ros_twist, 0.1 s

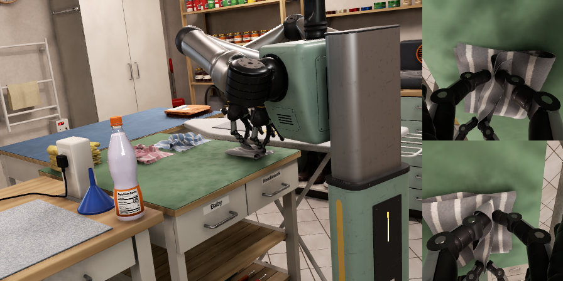R 563 -77 907, -10 -10 -99, 15 -99 8, 0, tips 0 -10 145, 23 90 139, 0 6 146, -23 84 142. L 438 -73 904, 19 -6 -98, -12 99 -8, 4, tips 0 12 145, 23 -89 140, 0 -9 146, -23 -88 140. Base. Camera -897 942 1347, 84 -50 -24, -53 -84 -10

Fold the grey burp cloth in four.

right_twist: {linear: {x: 0.000, y: -0.012, z: -0.004}, angular: {x: 0.00, y: 0.00, z: 0.00}}
right_gripper: {position: 0.031}
right_thumb: {thumb_x: 0.000, thumb_y: -0.029, thumb_z: -0.003}
right_index: {index_x: 0.000, index_y: 0.000, index_z: 0.000}
right_middle: {middle_x: 0.000, middle_y: 0.038, middle_z: 0.002}
right_ring: {ring_x: 0.000, ring_y: 0.017, ring_z: -0.008}
left_twist: {linear: {x: 0.000, y: -0.014, z: -0.002}, angular: {x: 0.00, y: 0.00, z: 0.00}}
left_gripper: {position: 0.031}
left_thumb: {thumb_x: 0.000, thumb_y: 0.013, thumb_z: -0.003}
left_index: {index_x: 0.000, index_y: -0.025, index_z: -0.018}
left_middle: {middle_x: 0.000, middle_y: -0.017, middle_z: 0.000}
left_ring: {ring_x: 0.000, ring_y: -0.017, ring_z: -0.010}
cmd_vel: {linear: {x: 0.000, y: 0.000}, angular: {z: 0.00}}
